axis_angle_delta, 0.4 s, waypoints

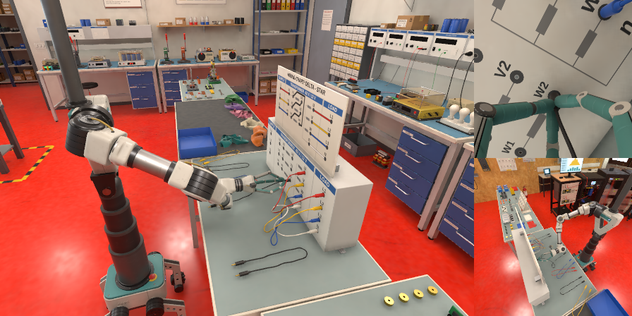R 772 -102 908, 100 -5 -4, -4 1 -100, 2, tips 0 -4 198, 9 4 199, -7 4 199. Base. Camera 270 -1081 1619, 24 85 -48, 96 -28 -1

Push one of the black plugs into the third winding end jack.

position: -0.4 -0.3 0.2; rotation: -0.04 -0.69 -0.73 0.5; gripper: 1.7; thumb: 0.0 -1.5 0.1; index: 0.7 0.6 0.0; middle: -0.9 0.6 0.0
base: 0.0 0.0 0.0
